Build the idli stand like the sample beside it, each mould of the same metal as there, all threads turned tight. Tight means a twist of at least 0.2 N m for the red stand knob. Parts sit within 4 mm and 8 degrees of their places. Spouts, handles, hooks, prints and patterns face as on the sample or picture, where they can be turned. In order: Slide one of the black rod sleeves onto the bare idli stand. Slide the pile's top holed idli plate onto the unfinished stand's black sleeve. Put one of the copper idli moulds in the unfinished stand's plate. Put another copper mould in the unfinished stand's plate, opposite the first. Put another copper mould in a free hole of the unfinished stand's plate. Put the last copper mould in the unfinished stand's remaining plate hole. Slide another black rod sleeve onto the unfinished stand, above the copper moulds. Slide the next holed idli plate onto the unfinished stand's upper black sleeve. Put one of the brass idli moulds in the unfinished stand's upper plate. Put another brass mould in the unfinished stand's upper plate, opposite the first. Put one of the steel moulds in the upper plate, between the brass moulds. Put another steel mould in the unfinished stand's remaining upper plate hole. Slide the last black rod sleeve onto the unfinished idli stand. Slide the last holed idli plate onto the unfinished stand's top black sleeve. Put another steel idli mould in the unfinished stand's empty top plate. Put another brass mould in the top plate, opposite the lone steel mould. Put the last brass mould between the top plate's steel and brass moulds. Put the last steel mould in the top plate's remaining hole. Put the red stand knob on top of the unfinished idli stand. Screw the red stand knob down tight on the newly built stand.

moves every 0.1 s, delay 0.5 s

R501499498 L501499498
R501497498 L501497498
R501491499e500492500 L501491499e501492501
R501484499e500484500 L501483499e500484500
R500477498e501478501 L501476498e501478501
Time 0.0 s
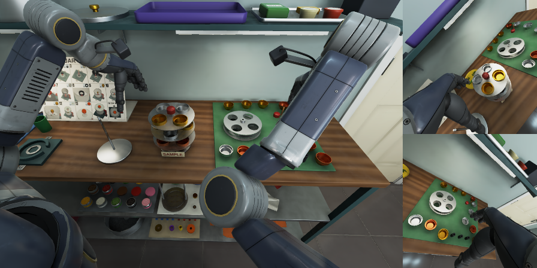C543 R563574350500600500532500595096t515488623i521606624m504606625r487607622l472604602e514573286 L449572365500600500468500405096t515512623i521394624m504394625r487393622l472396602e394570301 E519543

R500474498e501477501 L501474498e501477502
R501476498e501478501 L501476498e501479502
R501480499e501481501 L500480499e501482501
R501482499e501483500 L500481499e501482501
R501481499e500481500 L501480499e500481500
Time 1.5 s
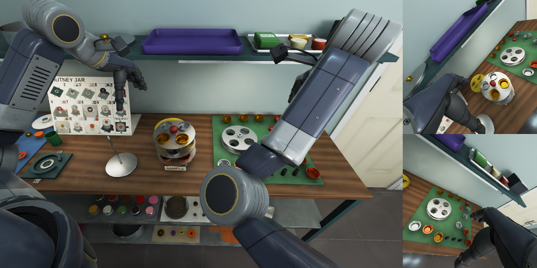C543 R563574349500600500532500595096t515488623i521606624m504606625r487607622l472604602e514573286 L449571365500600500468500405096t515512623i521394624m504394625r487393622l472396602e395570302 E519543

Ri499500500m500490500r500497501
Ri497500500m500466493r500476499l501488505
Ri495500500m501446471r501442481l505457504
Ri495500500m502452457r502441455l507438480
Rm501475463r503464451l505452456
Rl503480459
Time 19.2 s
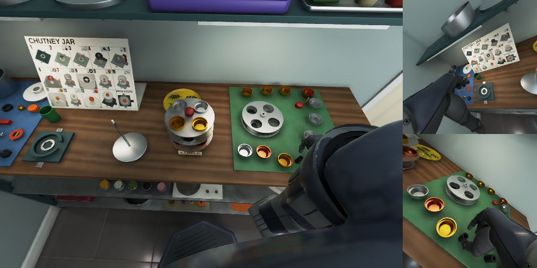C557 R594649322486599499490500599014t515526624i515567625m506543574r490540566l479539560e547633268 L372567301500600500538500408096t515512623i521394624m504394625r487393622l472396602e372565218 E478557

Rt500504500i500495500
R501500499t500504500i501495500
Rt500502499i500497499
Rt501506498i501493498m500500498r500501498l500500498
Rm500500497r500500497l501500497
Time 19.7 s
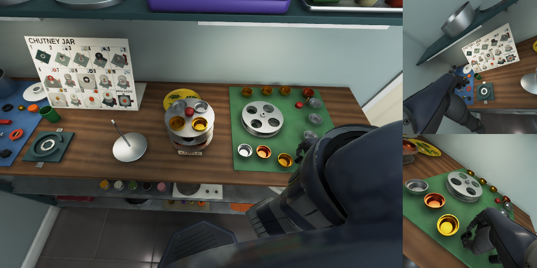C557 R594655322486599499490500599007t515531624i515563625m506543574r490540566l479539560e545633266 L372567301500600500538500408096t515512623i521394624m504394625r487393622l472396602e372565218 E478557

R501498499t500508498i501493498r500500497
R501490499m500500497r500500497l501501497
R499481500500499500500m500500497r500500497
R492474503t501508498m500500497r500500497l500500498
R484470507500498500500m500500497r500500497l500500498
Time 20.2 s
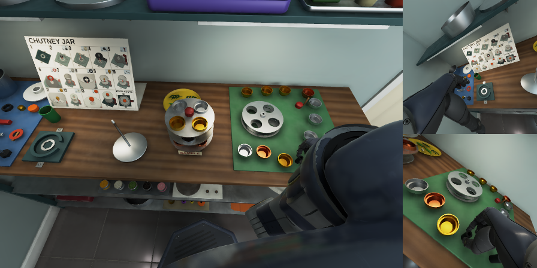C557 R594655322486599499490500599005t515532624i516560626m506543573r490541565l479539559e544633266 L372567301500600500538500408096t515512623i521394624m504394625r487393622l472396602e372565218 E478557

R471472512500497500500
R460476517500496500500m500500497r500501498l500501498
R455480520500496501500
R455481521500495501500
R457481522501494501500t502507498m500501499r499501499
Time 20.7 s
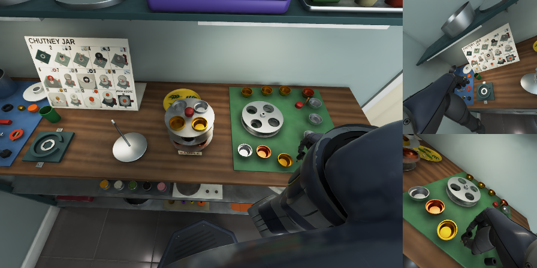C557 R591646323486599499489500599004t515532624i516560626m506544568r490540560l479540555e546633268 L372567301500600500538500408096t515512623i521394624m504394625r487393622l472396602e372565218 E478557

R457481523502494501500
R457480524503494501500
R458479523504493501500
R459477522505492502500
R459475520505490503500
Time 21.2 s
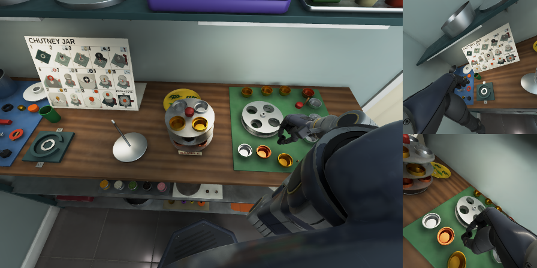C557 R569634334487599497480500598004t515533624i516560626m506544565r490541558l479541552e546633268 L372567301500600500538500408096t515512623i521394624m504394625r487393622l472396602e373565218 E478557

R458474516505488503500
R456475511506487503500
R455476505506486503500
R454478499505485503500e502494519
R453484489502485502500e499496513
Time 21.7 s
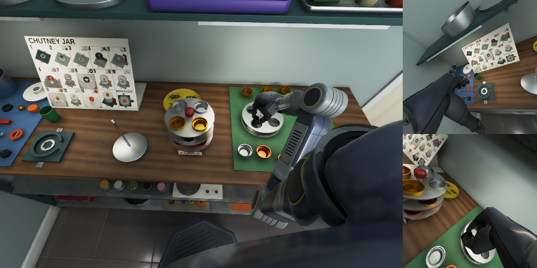C557 R545622347485599502467493594005t516532624i516560626m506545565r490542557l478541552e548632275 L372567301500600500538500408096t515512623i521394624m504394625r487393622l472396602e373565218 E478557

R453491481500486501500e494498507
R454497475499488500500
R455500473499490499500
R453501475499494499500
R451502480
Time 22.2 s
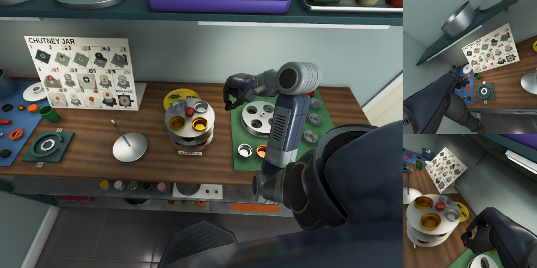C557 R520610350480598506445484582005t516533624i516560626m506545565r490542557l478541552e550629287 L372567301500600500538500408096t515512623i521394624m504394625r487393622l472396602e373565217 E478557

R450501487500502501500
R449500493501506501500
R448499497501508501500
R447498500501509502500
R448497504500509501500
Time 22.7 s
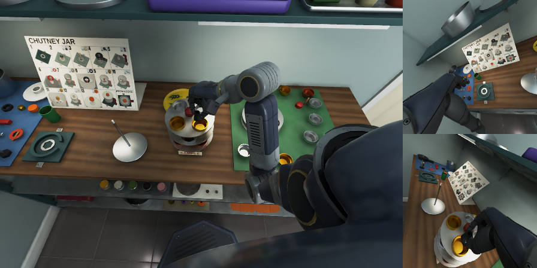C557 R494609337481598500431486571005t516532624i516560626m506545565r490542557l478541552e545629289 L372567301500600500538500408096t515512623i521394624m504394625r487393622l472396602e373565217 E478557

R448496507500509500500
R449494509498509499500
R450492509497508498500
R454488507496506498500
R460486504494505498500
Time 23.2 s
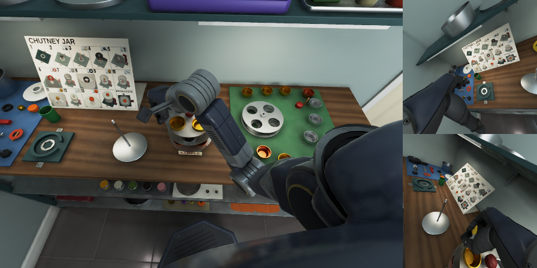C557 R465609335480598503440485579005t516532624i516560626m506545565r490542557l478541552e535626294 L372567301500600500538500408096t515512623i521394624m504394625r487393622l472396602e373565217 E478557

R469487502494504498500
R476490500495502498500
R485498499496501498500
R493506499e496495502
R498508499
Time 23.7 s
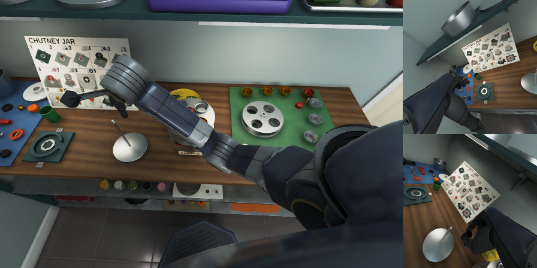C557 R437605339484599501451492587005t516532624i516560626m506545565r490542557l478541552e516613306 L372567301500600500538500408096t515512623i521394624m504394625r487393622l472396602e373565217 E478557

R501505499
hold
hold
hold
hold
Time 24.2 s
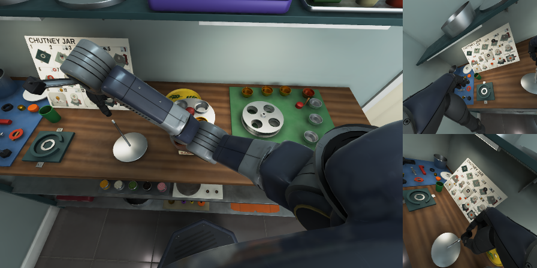C557 R427604339488599494454500589005t516532624i516560626m506545565r490542557l478541552e505603309 L373567301500600500538500408096t515512623i521394624m504394625r487393622l472396602e373565217 E478557

hold
R503499500
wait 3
R500507499
R500514499
R501515499
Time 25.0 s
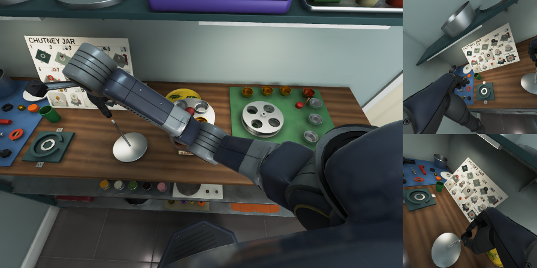C557 R427605339488599494454500589005t516532624i516560626m506545565r490542557l478541552e506604308 L372567301500600500538500408096t515512623i521394624m504394625r487393622l472396602e373565217 E478557

R501511500
R501508500
R501506500
R502503499
hold
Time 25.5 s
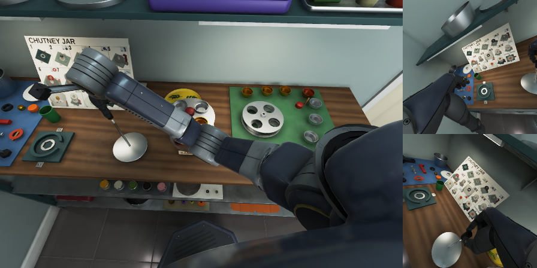C557 R427608339488599494454500589005t516532624i516560626m506545565r490542557l478541552e507606307 L372567301500600500538500408096t515512623i521394624m504394625r487393622l472396602e373565217 E478557

hold
hold
R502505500498500503500
R502510500497500506500
R503515500496500509500
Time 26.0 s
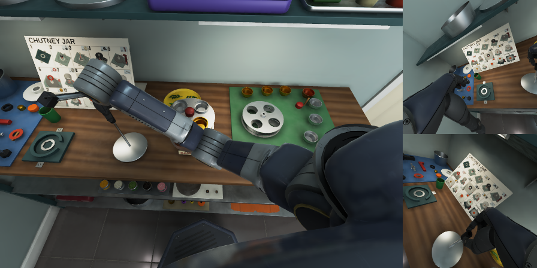C557 R427612339488599494454500589005t516532624i516560626m506545565r490542557l478541552e508608306 L372567301500600500538500408096t515512623i521394624m504394625r487393622l472396602e373565217 E478557

R504518500495500511500
R504522501494500511500
R503526501495500510500
R502533500497500507500
R501540500
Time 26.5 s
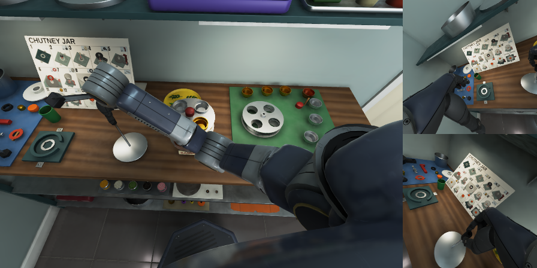C557 R427615339482598491454500589005t516532624i516560626m506545565r490542557l478541552e510610305 L372567301500600500538500408096t515512623i521394624m504394625r487393622l472396602e373565217 E478557

R501542500
R502540499
R501535499
R501528500
R501520499
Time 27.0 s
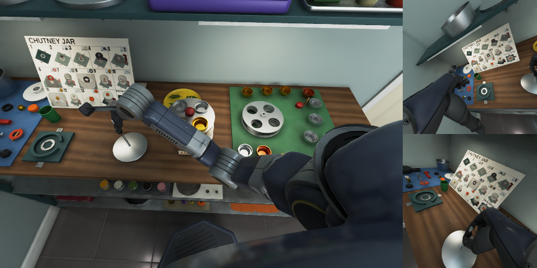C557 R427630339467593483454500589005t516532624i516560626m506545565r490542557l478541552e520620298 L372567301500600500538500408096t515512623i521394624m504394625r487393622l472396602e373565217 E478557

R502514499
R501509500
R501505500t501506499i501495499
R501502500t500502500i500498500
R501501500t500499500i500501500
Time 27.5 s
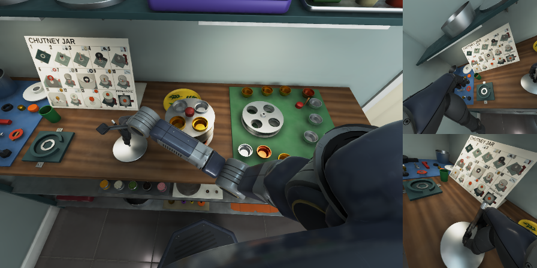C557 R427650339467593483454500589005t516532624i516560625m506545565r490542557l478541552e525625292 L372567301500600500538500408096t515512623i521394624m504394625r487393622l472396602e373565217 E478557

Rt500498500i500502500
R501500499t500497500i499504500
Rt500496500i499505500
Rt500495500i499506500m500500502r500500503l500499503
Rt500497500m500499507r500499504l500499504
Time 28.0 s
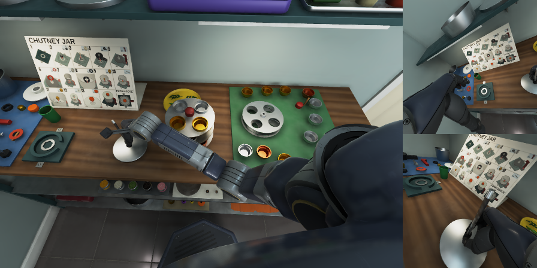C557 R427654339467593483454499589006t516531625i516560626m506545565r490542557l478541552e526626291 L372567301500600500538500408096t515512623i521394624m504394625r487393622l472396602e373565217 E478557

R503494500t500497500i500504500r500499503l500499503
R504485501m500501504r500500502
R506475502m500500502r500500502l501500502
R508466503m500500502
R512459504m500499503r500500502
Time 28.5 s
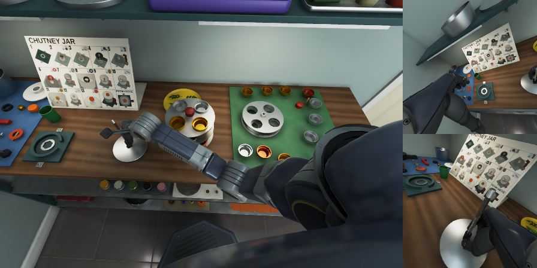C557 R427654339467593483454499589015t515526625i515567626m506545566r490541559l478540554e526626290 L372567301500600500538500408096t515512623i521394624m504394625r487393622l472396602e373565217 E478557

R517454504m500500502r500500502l500500502e498492515
R522452505t500499500i500501500r500500502
R527453507499499500500r500500502
R532456508
R537460509500499500500r500499501
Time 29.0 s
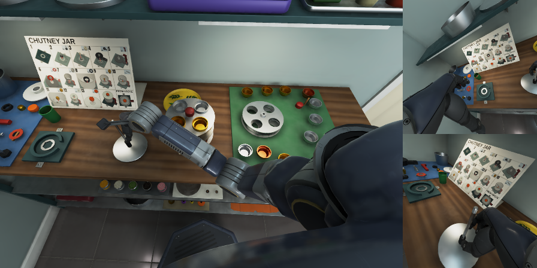C557 R430642340466593483454499589018t515524625i515570626m506544572r490541563l479540557e525625292 L372567301500600500538500408096t515512623i521394624m504394625r487393622l472396602e373565217 E478557

R542467510
R546473511500498499500
R550481511
R552487511500498500500
R553493511
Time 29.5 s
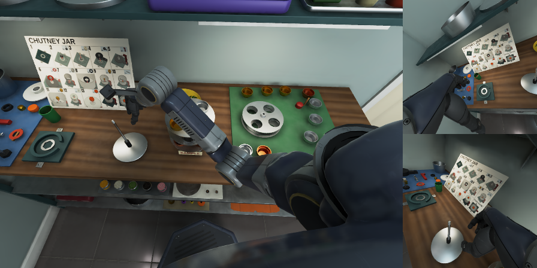C557 R443617344466593483453500588019t515523625i515571626m506544574r490541566l478539559e525621299 L372567301500600500538500408096t515512623i521394624m504394625r487393622l472396602e373565217 E478557

R554498511499498500500
R554502511
R554505511500498500500
R553507511
R553508511500499499500
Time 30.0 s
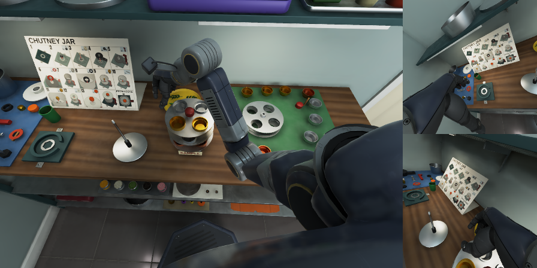C557 R469606350467593482451499587019t515523625i515571626m506544574r490540566l478539559e532620303 L372567301500600500538500408096t515512623i521394624m504394625r487393622l472396602e373565217 E478557

R553510511500498499500
R553511511
R553511511500499500500
R552511511500499500500
R552511511500498500500
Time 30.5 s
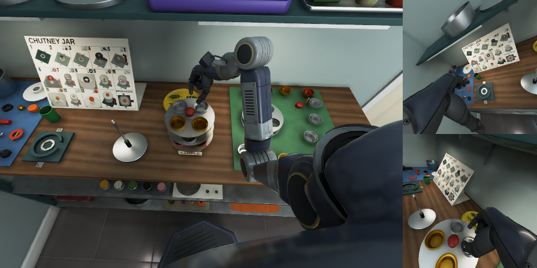C557 R498608357467593481449499586019t515523625i515571626m506544574r490540566l478539559e542623301 L372567301500600500538500408096t515512623i521394624m504394625r487393622l472396602e373565217 E478557

R552512511
R552513511500499500500
R551515510500498499500
R549520509
R546525509500499500500
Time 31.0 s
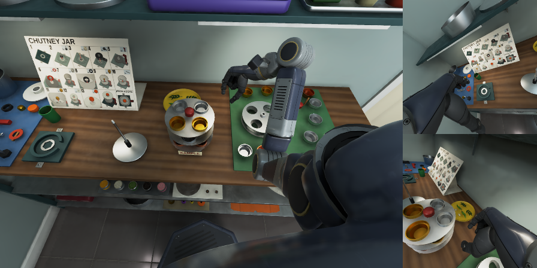C557 R526614363468593480446499584019t515523625i515571626m506544574r490540566l478539559e550623300 L372567301500600500538500408096t515512623i521394624m504394625r487393622l472396602e373565217 E478557

R541529508
R533532507
R523532504501499499500
R513528502
R507523501
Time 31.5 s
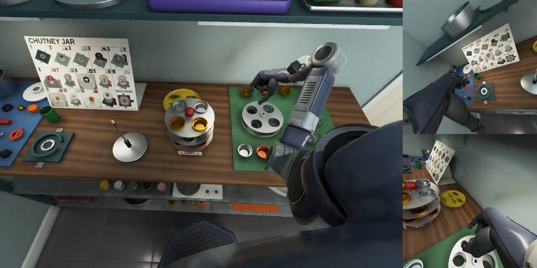C557 R553624369469593479444500583019t515523625i515571626m506544574r490540566l478539559e560620303 L372567301500600500538500408096t515512623i521394624m504394625r487393622l472396602e372565217 E478557

R503517500
R502512499
R501507499
R500503499
hold
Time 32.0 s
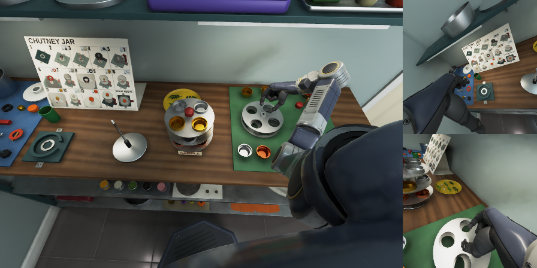C557 R567640372469593479442500582019t515523625i515571626m506544574r490540566l478539559e565619302 L372567301500600500538500408096t515512623i521394624m504394625r487393622l472396602e372565217 E478557

hold
hold
hold
hold
R500499499
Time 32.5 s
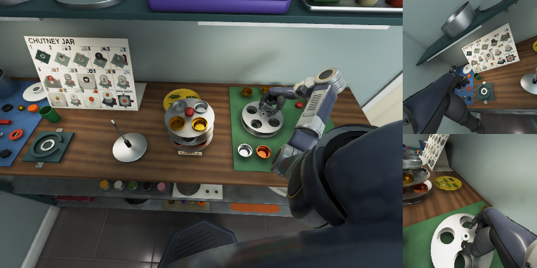C557 R567645372469593479442500582019t515523625i515571626m506544574r490540566l478539559e564620300 L372567301500600500538500408096t515512623i521394624m504394625r487393622l472396602e372565217 E478557

R499499499
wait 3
R501507499
R500513499t500505500i500494500
R500513499t500506500i500493500
R500509499i500493500
R501504499t500505500i501493500
Rt500504500i501493500
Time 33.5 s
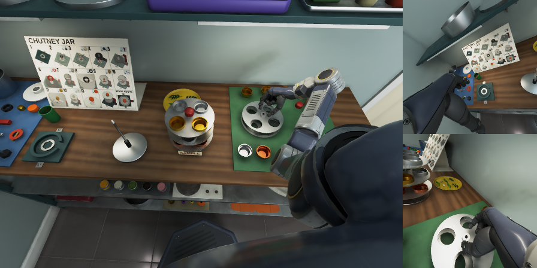C557 R567645372469593479442500582019t515523625i515571626m506544574r490540566l478539559e564620300 L372567301500600500538500408096t515512623i521394624m504394625r487393622l472396602e372565217 E478557

Rt500505500i500497499
Rt500504499i501492498
Rt501511496i502487495m500500497r500501498l501500498
Rt501517494i503481493r500500497
R500499499t501516495i502484494m500500497r500500497l501500497
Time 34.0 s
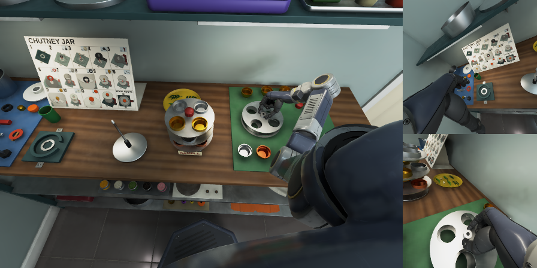C557 R567650372469593479442500582010t515529625i515564626m506544574r490540566l478539559e564621299 L372567301500600500538500408096t515512623i521394624m504394625r487393622l472396602e372565217 E478557

R499490499t500511497i501491497m500500497r500500497e503499500
R496480499t500509498i501492498m500500497r500500497l500500498
R489471499501501501500m500500497r500500497l500500498
R480466497502502502500m500500497r500500497l500501498
R471464496503503502500t501511497i502489497m500500497r500501497l500501498
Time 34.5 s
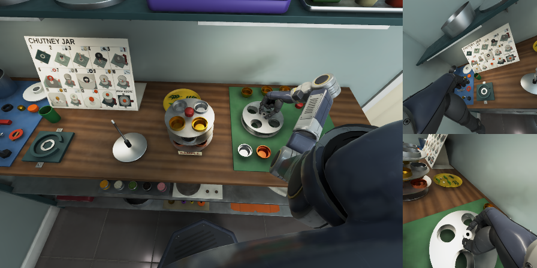C557 R567650372469593479442500582007t516530624i516560626m506544572r490540564l479540558e564621299 L372567301500600500538500408096t515512623i521394624m504394625r487393622l472396602e372565217 E478557

R463463496504504503500t501513496i502487496m500500497l500501498
R460463494504504503500t501515496i502485495m500500497r500501498l500501498
R460463493504503503500t502516495i503484494r500501498l500501498
R459464491503502503500t502518494i503482493m500501498
R459465490502502502500r500501499
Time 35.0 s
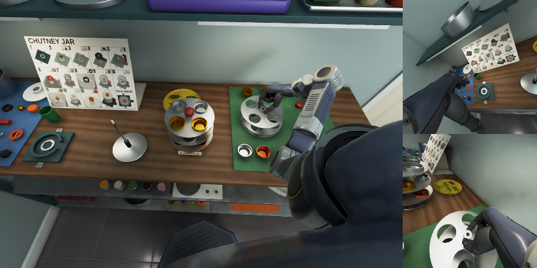C557 R562639372468593481444498583008t515530625i515561626m506544568r490540560l479540554e563621299 L372567301500600500538500408096t515512623i521394624m504394625r487393622l472396602e372565217 E478557

R458468488502501502500r500502499
R456472485502500502500i503483494
R453479482
R452485480
R451490481
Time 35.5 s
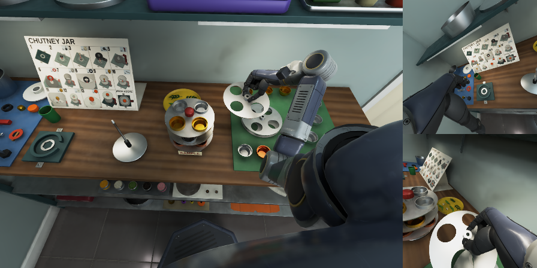C557 R541620369463592490449489586007t515530624i516560626m507545564r490541557l478542551e555624298 L372567301500600500538500408096t515512623i521394624m504394625r487393622l472396602e373565217 E478557

R449494482
R448498482499501500500
R449499483
R449499484498500499500
R448500485498500499500
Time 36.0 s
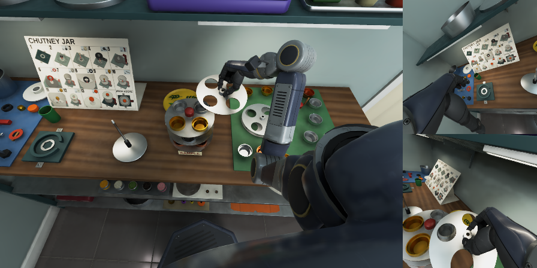C557 R515606361461592492450487586008t516530624i516560626m507545563r490543556l478542551e548625298 L372567301500600500538500408096t515512623i521394624m504394625r487393622l472396602e373565217 E478557

R448500487498501499500
R448500487497501499500
R448499487497500499500e481490513
R448500488498500499500
R448500489498501499500
